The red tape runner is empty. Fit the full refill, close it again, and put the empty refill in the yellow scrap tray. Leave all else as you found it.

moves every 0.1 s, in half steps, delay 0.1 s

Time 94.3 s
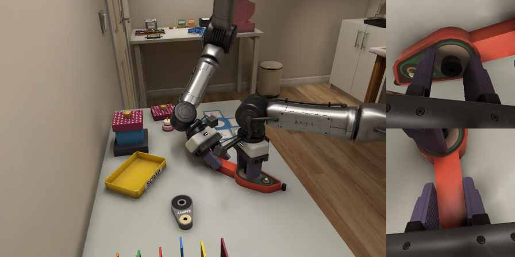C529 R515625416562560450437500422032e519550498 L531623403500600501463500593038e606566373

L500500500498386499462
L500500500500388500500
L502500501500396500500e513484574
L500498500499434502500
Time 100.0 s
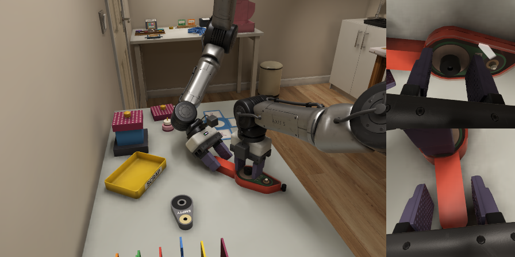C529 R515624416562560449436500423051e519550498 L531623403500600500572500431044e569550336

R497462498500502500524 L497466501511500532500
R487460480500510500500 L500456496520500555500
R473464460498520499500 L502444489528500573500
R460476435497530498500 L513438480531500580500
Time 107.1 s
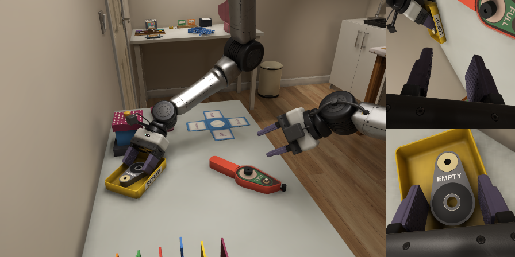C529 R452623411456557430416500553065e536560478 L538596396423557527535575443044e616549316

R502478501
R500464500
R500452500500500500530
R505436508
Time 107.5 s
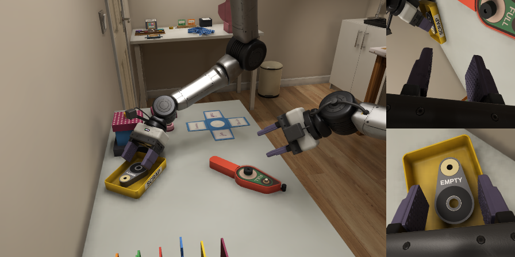C529 R452619411456557430415500553065e538559478 L538596396423557527535575443044e616549316

R511424516
R518424528
R521432534
R521448531
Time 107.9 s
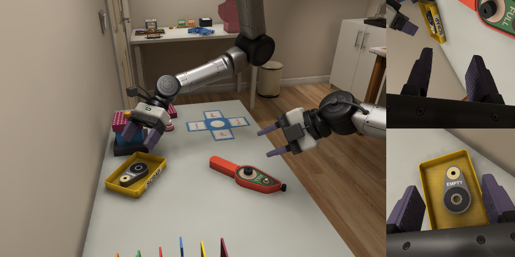C529 R455602415456557431416500554079e545556481 L538596395423557527535575443044e616549316

R514464523
R508482510
hold
hold
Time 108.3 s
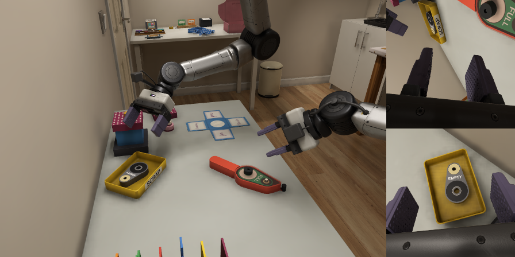C529 R457596419456557431416500554094e550552486 L538596396423557527535575443044e616549316

hold
hold
hold
hold
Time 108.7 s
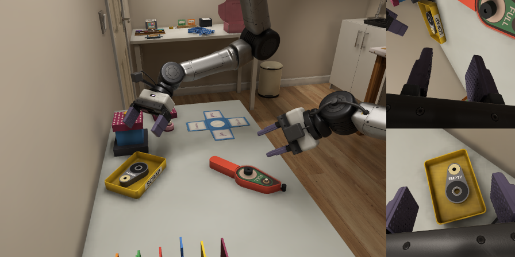C529 R457596419456557430416500554094e550552486 L538596396423557527535575443044e616549316

hold
hold
hold
hold
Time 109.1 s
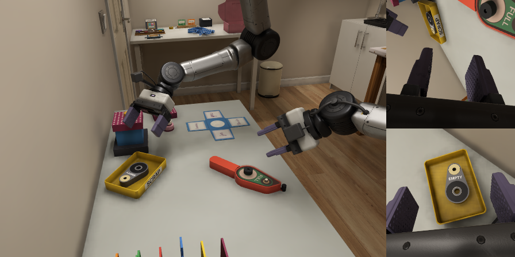C529 R457596419456557430416500554094e550553486 L538596396423557527535575443044e616549316

done
